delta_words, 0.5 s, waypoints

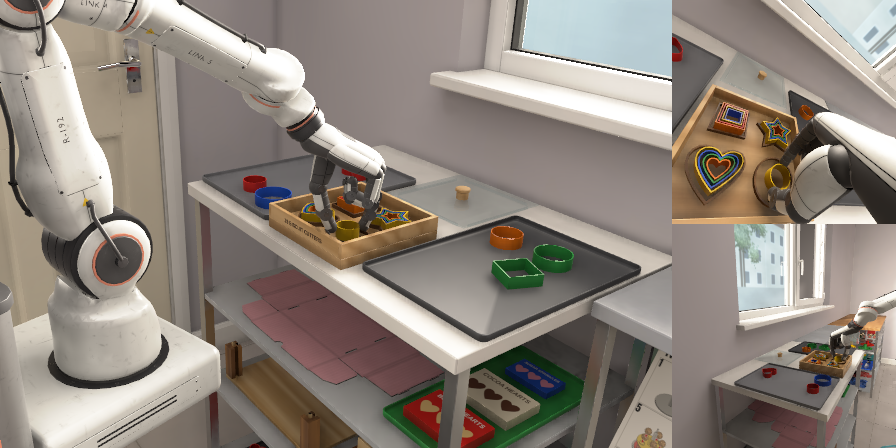R 36 488 1157, 2 100 0, 97 -1 24, 22, tips 21 36 176, 22 95 178, 9 63 92, -14 60 82, -31 59 74. Base. Camera 1391, 1 39 92, 100 -3 0

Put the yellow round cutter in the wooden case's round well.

R down 5 away 1 tipaway 0 open 2t500499500i500501500m500500501r499500500l500500500 B500500500
